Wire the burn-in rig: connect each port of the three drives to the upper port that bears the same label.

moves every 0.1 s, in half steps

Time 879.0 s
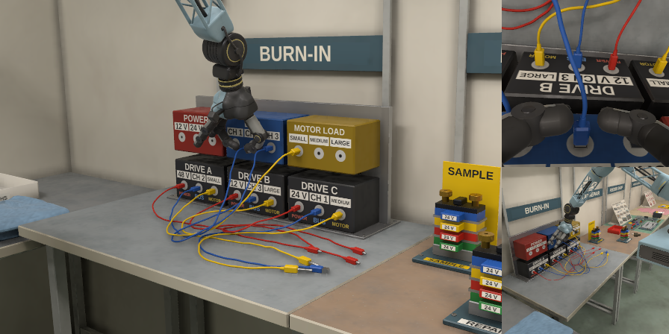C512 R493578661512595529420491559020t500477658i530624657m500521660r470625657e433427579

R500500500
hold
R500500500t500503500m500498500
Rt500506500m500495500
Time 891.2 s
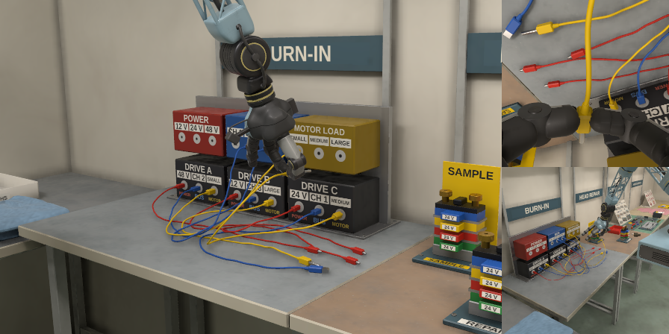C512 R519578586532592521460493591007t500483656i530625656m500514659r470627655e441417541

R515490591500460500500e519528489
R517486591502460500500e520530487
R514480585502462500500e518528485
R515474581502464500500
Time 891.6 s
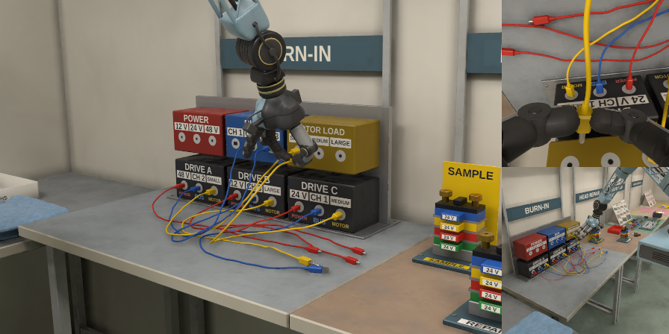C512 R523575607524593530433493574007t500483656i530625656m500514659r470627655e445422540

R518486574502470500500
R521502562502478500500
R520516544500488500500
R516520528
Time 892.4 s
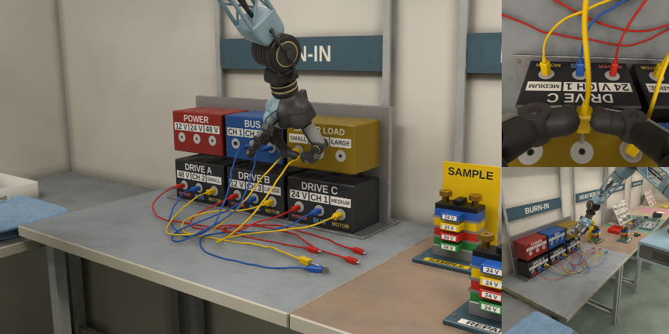C512 R527577619520592533423493564007t500483656i530625656m500514659r470627655e450433542

hold
hold
hold
R505500507
R510500515
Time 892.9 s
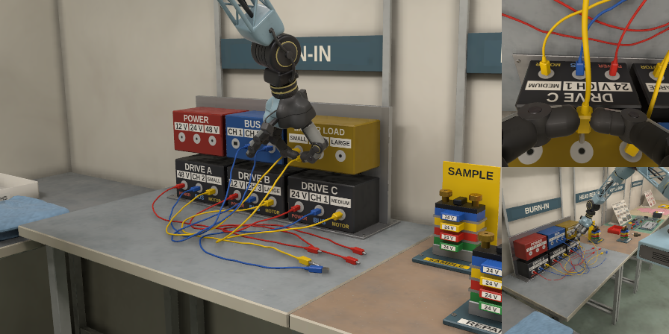C512 R528577620520592533424493564007t500483656i530625656m500514659r470627655e450433542

R513500520498500502500
R513500518
R514500516
R514500514
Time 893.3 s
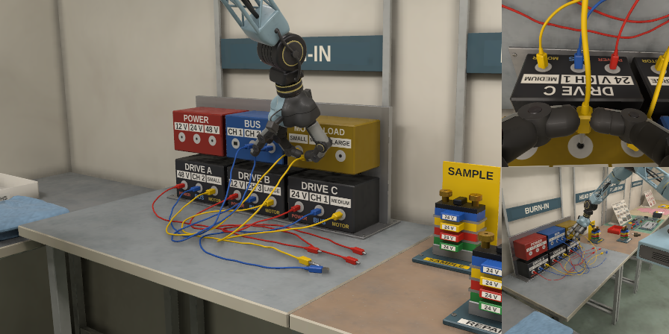C512 R530577624519593532424493564007t500483656i530625656m500514659r470627655e450436545

R516498516
R514500516500498500500
R514500516500496500500
R514500512500496500500
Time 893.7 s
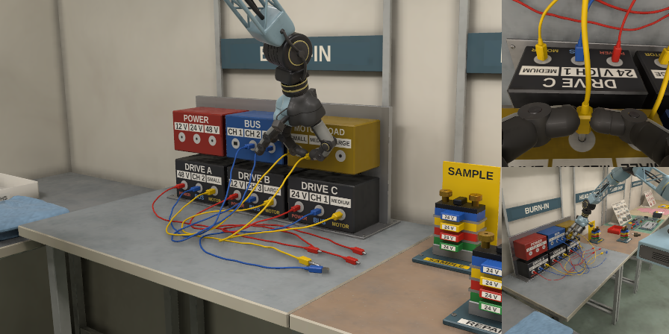C512 R533577627518593533423493563007t500483656i530625656m500514659r470627655e451439547

R512498511
hold
hold
hold
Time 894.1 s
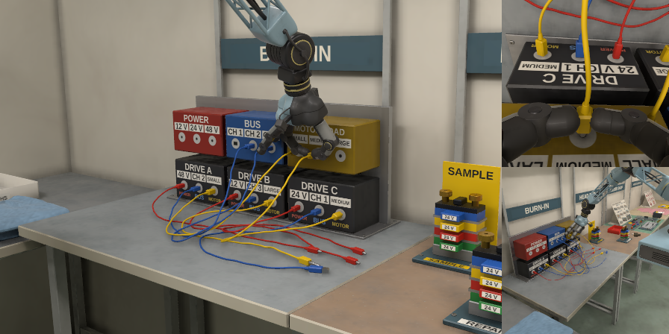C512 R534577628518593533422493562007t500483656i530625656m500514659r470627655e452440547

R500500502t500513493i500500501m500478487
R498500498t500504498m500491496
R493500493498498502500t500499500i500499500m500499500
R488500488495496507500i500499500m500501500
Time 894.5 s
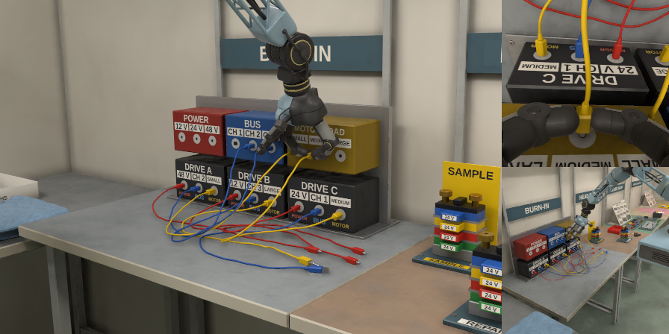C512 R534577628518593533422493562008t500483657i530625656m500514660r470627655e452440547

R486504484493494509500t500499499
R488504486495496507500i500501499m500500499
R493504491497498505500t500497499m500502499
Rt500498501m500503500r500499501
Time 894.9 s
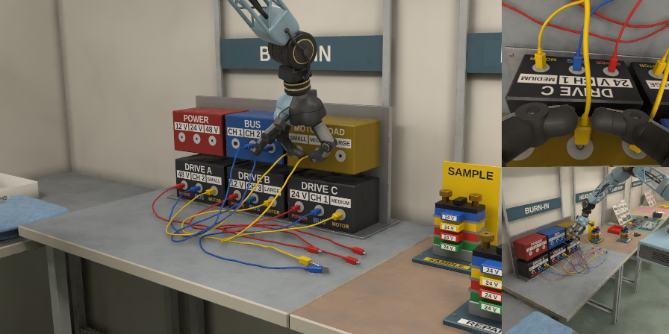C512 R531578625512595530421492560011t500481656i530625656m500515659r470627655e452440546

hold
Ri500500501m500502501
Rt500502501m500499501r500499501
Rt500505501m500496501r500499501
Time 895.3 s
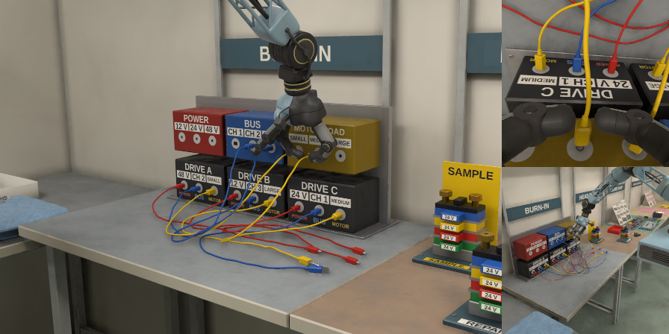C512 R531578625512595529420491560015t500479657i530626656m500518660r470626656e452440546

Rm500495500
Rt500505500m500495499
Rt500504500m500494500
Rt500499500m500495500
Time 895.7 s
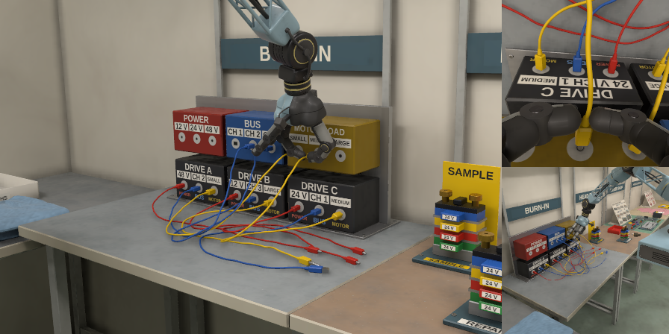C512 R531578625512595529421491560006t500484658i530625657m500513660r470625657e452440546

Rt500503498i500499501m500494497r500499501
Rt500511493i500496503m500483489r500494505
Rt500519488i500493506m500474481r500493506
Rt500520487i500492506m500474481r500493506
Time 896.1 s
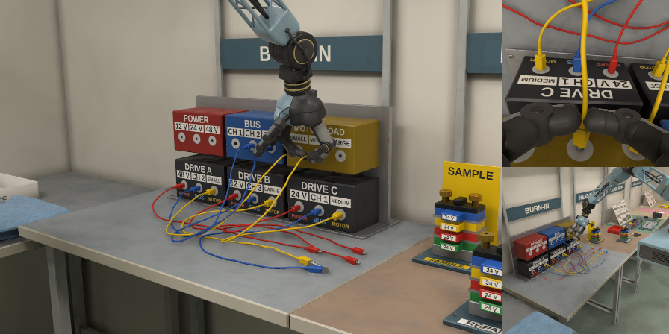C512 R531578625512595529421491560000t500485658i530621660m500508658r470621660e452440546

Ri500492506r500492506
R503498506t500520487i500492506m500475483r500492506
R507496509i500492505r500492506
R510496513i500492505r500492505
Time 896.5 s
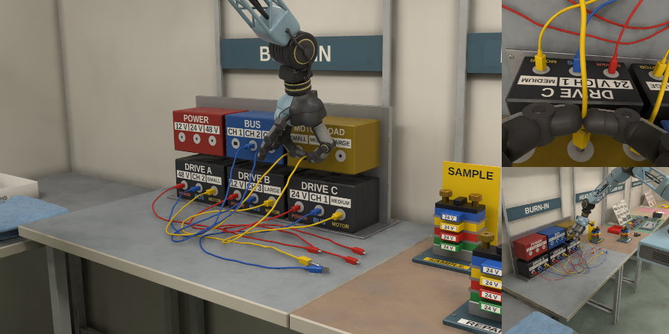C512 R532578625512595529421491560000t500486658i530611667m500508658r470612667e452441547

R512494516i500492505m500474483r500492505
R517496520i500492505r500494504
R519494524i500492505r500493504
R524494527i500493503r500496502
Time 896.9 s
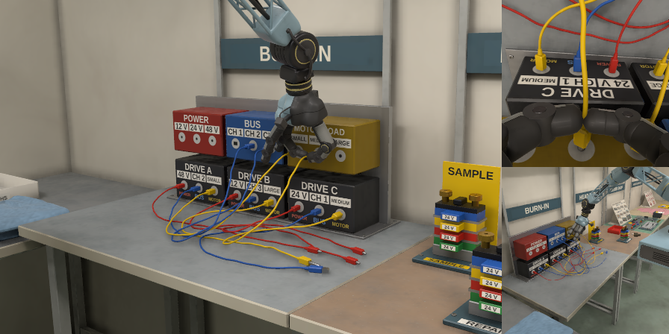C512 R532578625512595529421491561000t500486658i530603673m500508658r470605672e452442547

R526494531
R524494531i500497501r500498501
Ri500497501r500497501
R514494514
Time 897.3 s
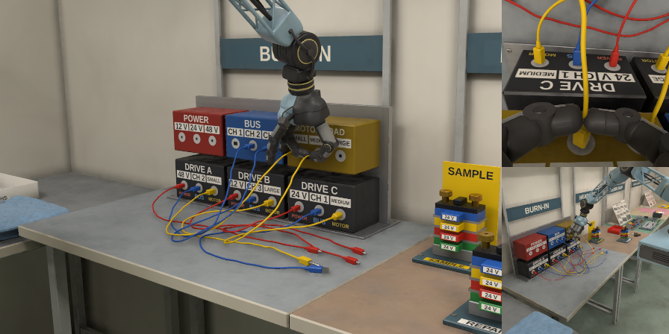C512 R534578627512595529421491561000t500486659i530596675m500508658r470600675e452443549

hold
Rm500473482r500496501
R512494512m500474482r500497501
R507496507t500513491i500508496m500482489r500505497
R500500500t500501497i500520489m500499498r500519489
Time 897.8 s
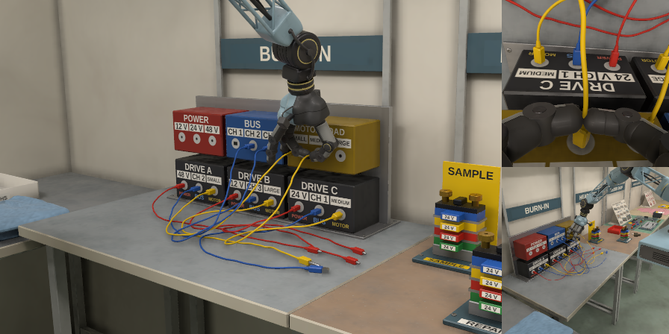C512 R534578627512595529421491561000t500486659i530596675m500508658r470597675e452443549

R498500500t500492501i500524486m500511502r500522487
R498496500t500490500i500520487m500513502r500518488
R497478496t500490501i500513490m500514503r500512491
R494460487500500500500t500493499m500506501r500508493
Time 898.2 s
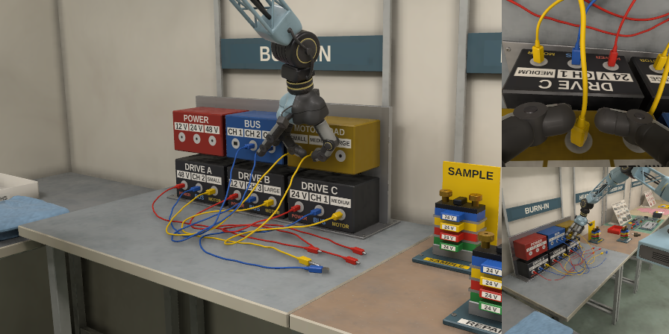C512 R533577627512595530421491560019t500478659i530621660m500520660r470620661e452442548

R490452469502510500500t500498499m500501500r500505496
R487458453502520500500t500501499m500499500
R490476441502530502500
R495494434502536502500
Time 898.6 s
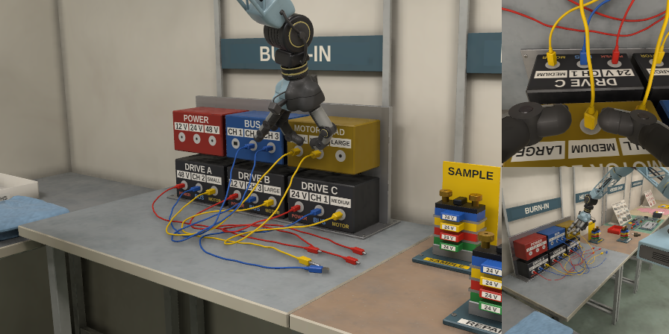C512 R531568619516594529429491570022t500476658i530624657m500521660r470625657e448430543

R496506430502538502500
R496506430502540500500
R496506430502540500500
R494506430502540500500
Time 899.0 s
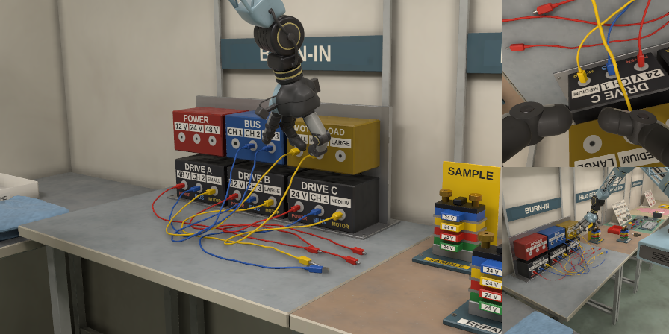C512 R531569604524594525452489587022t500476658i530624657m500521660r470625657e445423542

R496506430502540500500
R496506430502540498500
R495506432502540498500
R495506432502540498500
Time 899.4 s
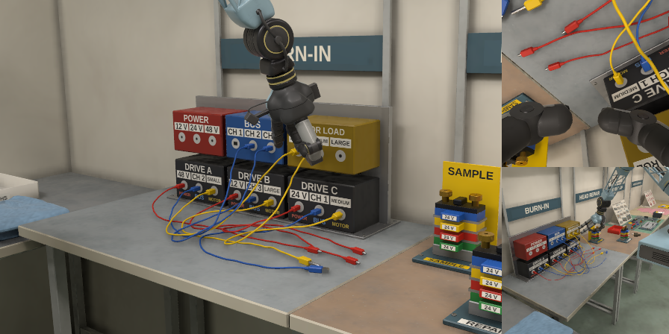C512 R530571590531593519478487597022t500476658i530624657m500521660r470625657e441417544

R496504430502540498500
R496506430502540498500
R497508432502540498500
R497512434502540498500
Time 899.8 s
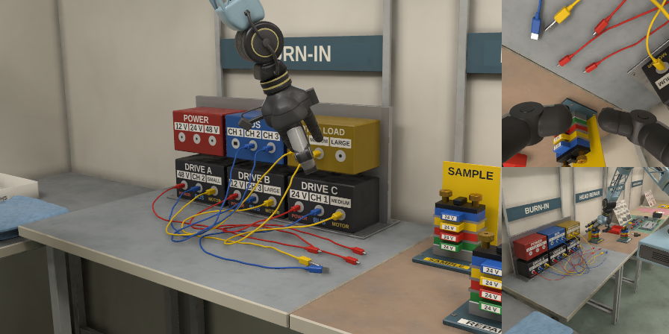C512 R530572575537592511507485599022t500476658i530624657m500521660r470625657e438414548

R497528434500540498500
R497550436500536498500
R498580458500524498500
R499604480500512500500
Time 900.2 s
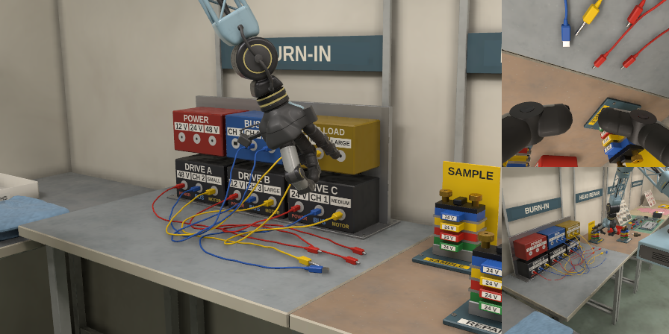C512 R529582562540592503530484594021t500476658i530624657m500521660r470625657e440420553

R499612496498504500500
R500608500
R498592502
R498576500
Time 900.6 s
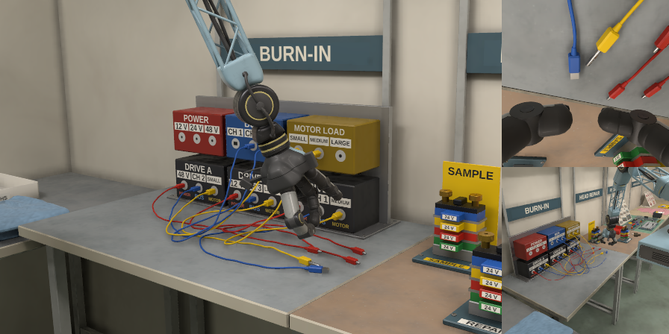C512 R529604562540592501532485593021t500476658i530624657m500521660r470625657e448437556

R500558500
R498544500
R500524500
hold
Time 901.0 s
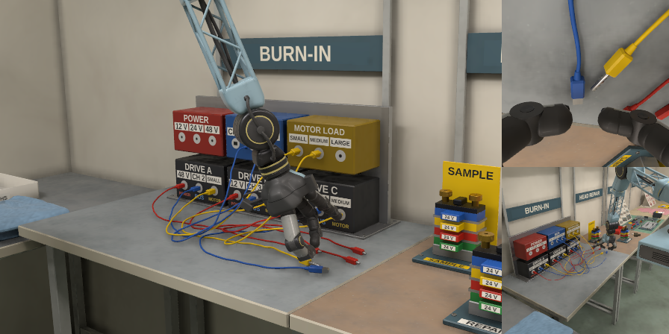C512 R529613562540592501532485593021t500476658i530624657m500521660r470625657e451445557

hold
hold
R498504500500496500500
R498508498498490500500
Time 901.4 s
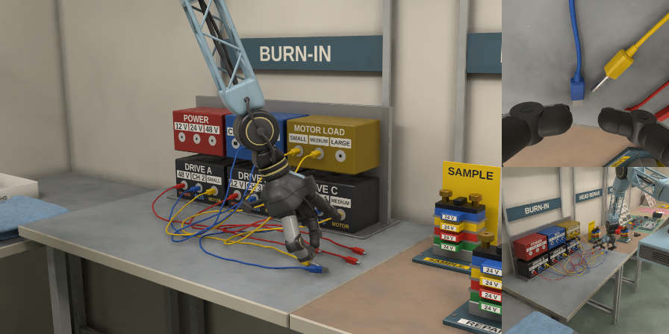C512 R529614562540592502530485594021t500476658i530624657m500521660r470625657e451445556

R497514496496486501500
R500518498496484501500
R498526498498484500500
R500528498498486500500
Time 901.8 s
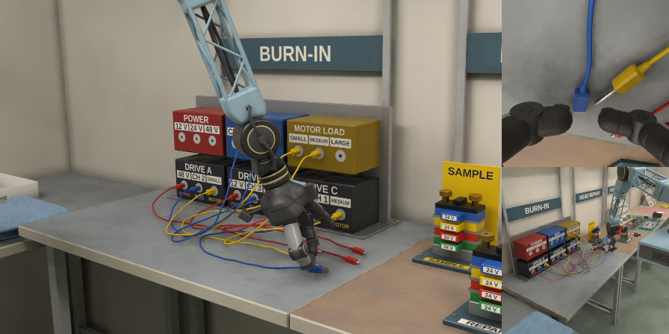C512 R529618561539592504520487597021t500476658i530624657m500521660r470625657e453448553

R500528498
R500522500500496500500
R497512494
R496502484
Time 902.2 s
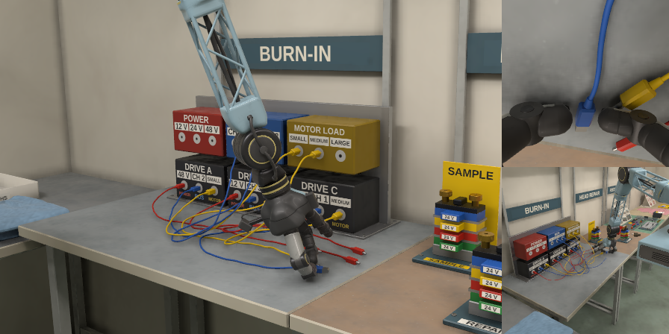C512 R529622560539592505517488598021t500476658i530624657m500521660r470625657e454452551

R496500482
R498500484
R499500490
R499498496
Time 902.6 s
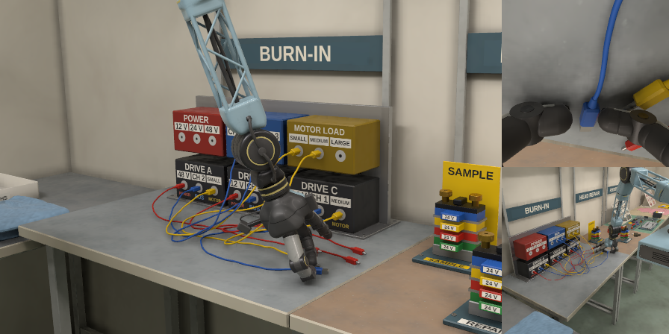C512 R528622558539592505517488598022t500476658i530624657m500521660r470625657e455451548

R501500506
R502500514
R502502512
R501504506
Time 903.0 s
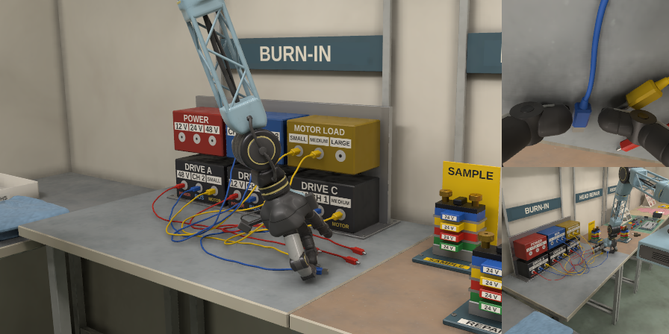C512 R528622559539592505517488598021t500476658i530624657m500521660r470625657e455452550

R500506500
R500506500
hold
Rt500500501
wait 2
Rt500502501m500497500
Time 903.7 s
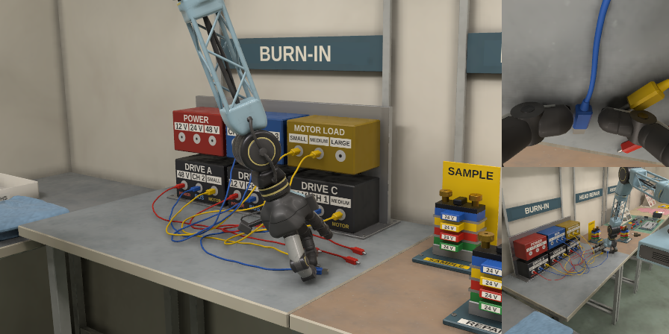C512 R528622559539592505517488598021t500477657i530624657m500521660r470625657e455452550

Rt500504501m500495500
Rm500495500
Rt500503501m500495500
Rt500503501m500495500
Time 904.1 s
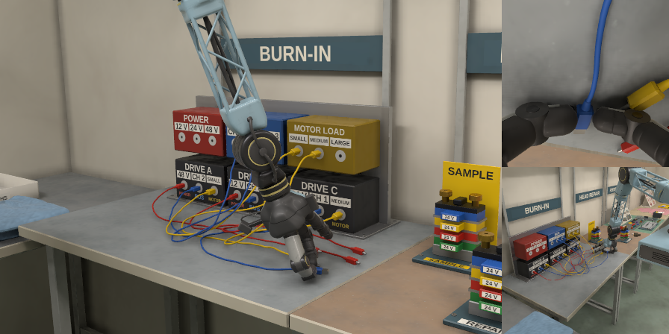C512 R528622559539592505517488598012t500481658i530624657m500516660r470625657e455452550

Rt500501499m500495497
Rt500508495i500497503m500484490r500496503
Rt500514490i500493506m500475482r500493506
Rt500516489i500491508m500474482r500493506
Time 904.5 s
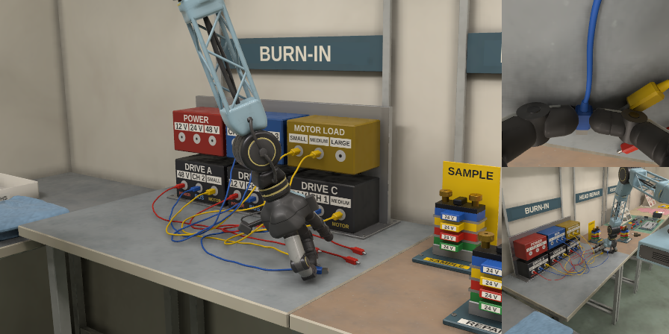C512 R529623559539592505517488598008t500482657i530620661m500514658r470620661e455453550

Rt500518489i500492506m500473483r500492506
Rt500518490i500492506r500492506
Ri500493505r500492506
Rr500492505
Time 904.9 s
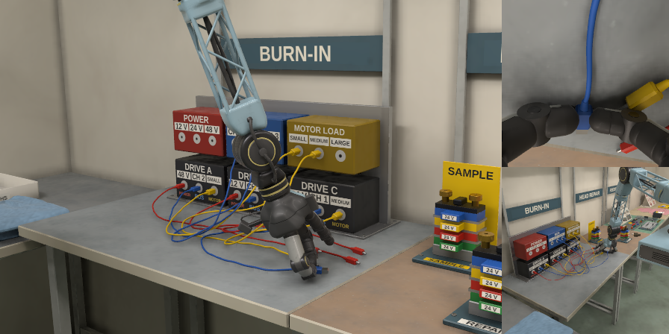C512 R528622560539592505517487598008t500482657i530611668m500513659r470611668e455452550

Ri500511492r500513489
R500504498i500513490r500513490
Ri500513489r500516488
Rt500517489
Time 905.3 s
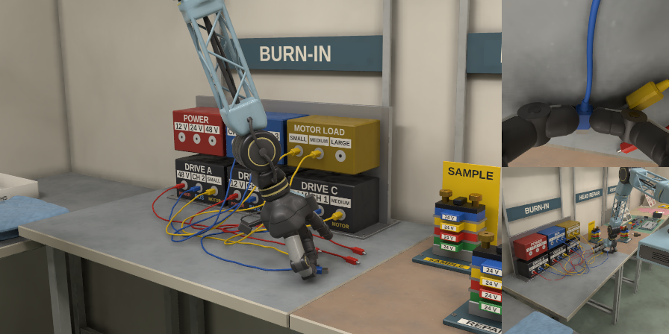C512 R528623560539592505517487598008t500482657i530622659m500514659r470625657e455452550

Ri500501500
Ri500495505
Ri500495505
hold
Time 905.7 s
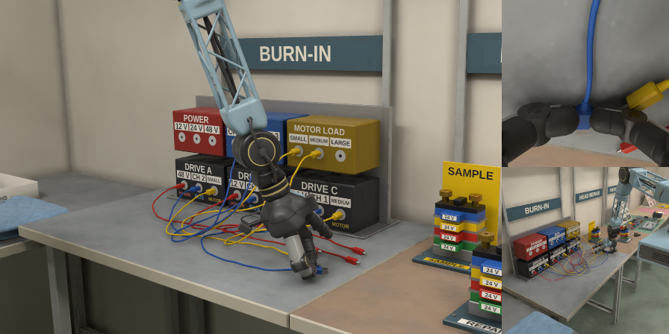C512 R528623560539592505517488598008t500482657i530619662m500514659r470625656e455452550

hold
hold
R500482500
R498456498
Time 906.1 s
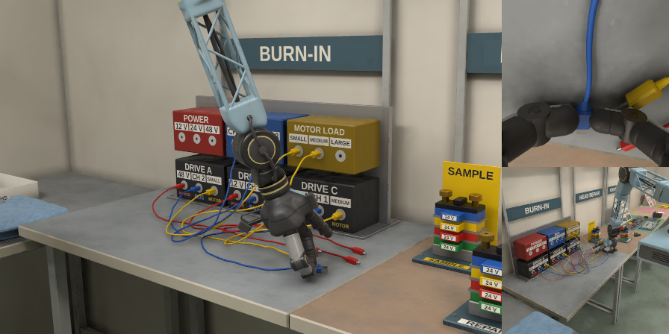C512 R528622559539592505517488598008t500482657i530616664m500514659r470625656e455452550

R500426500
R500406500
R500392500
R500386500
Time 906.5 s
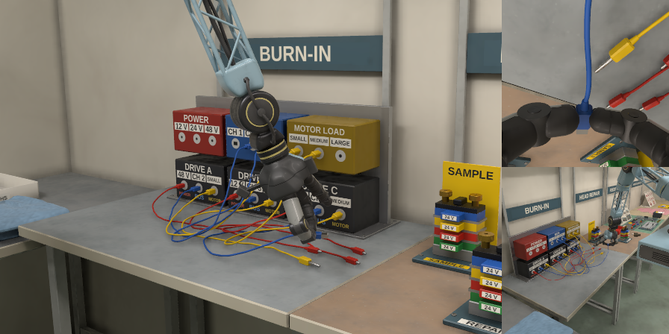C512 R528604559539592505517487598008t500482657i530616664m500514659r470625656e450436549

R497384506
R494384513498496500500
R484390530498492502500
R476402548498486502500
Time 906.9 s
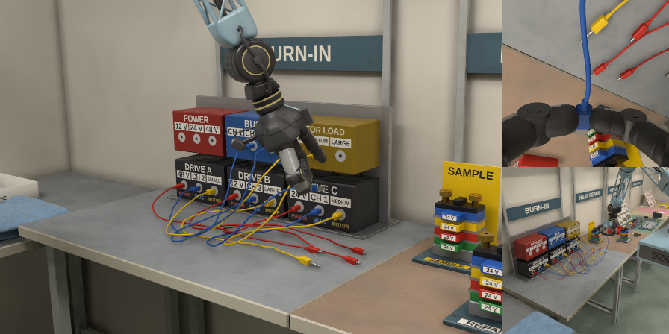C512 R526578564539592506513488598008t500482657i530616664m500514659r470625656e440417548

R465426569498480500500
R456450587498474500500
R450470602498472500500
R448482602498470500500e472480534
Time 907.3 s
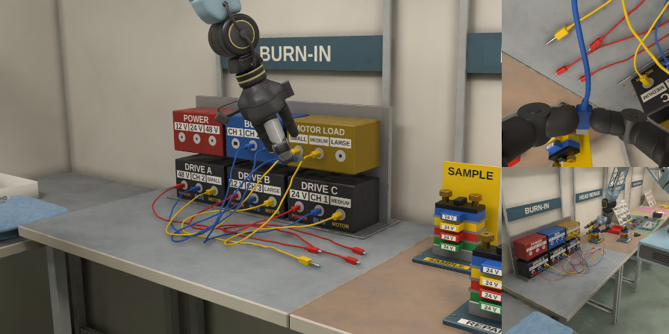C512 R517568582538592512495489599008t500482657i530616664m500514659r470625656e432407552

R448488604500470500500e477486536
R448492602500470500500e480492531
R450494602498470500500
R448496604498470500500
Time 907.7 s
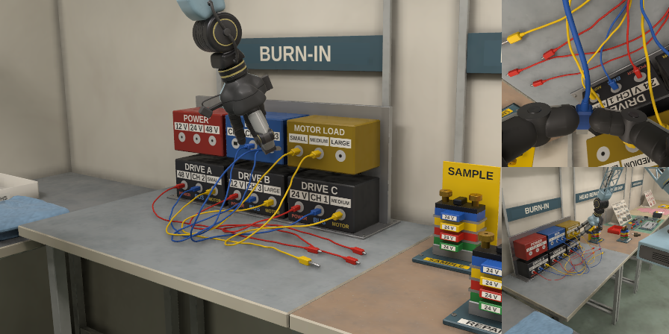C512 R506566603534592518473491596008t500482657i530616664m500514659r470625656e427405560

R448498606500470500500
R448500604500470500500
R450500602500470500500
R448500602500470500500
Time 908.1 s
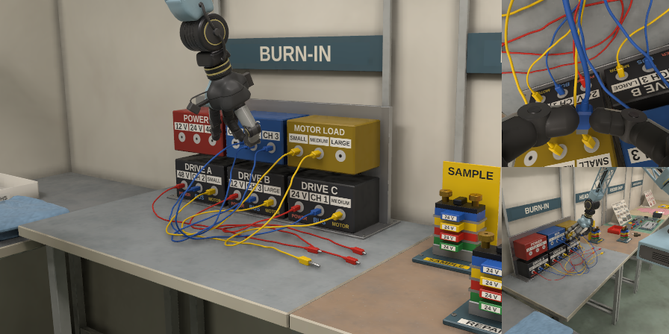C512 R495566625530592525453491588008t500482657i530616664m500514659r470625656e424405567

R448502602500470500500
R448502604500470500500
R450502604498470498500
R448504602500470498500
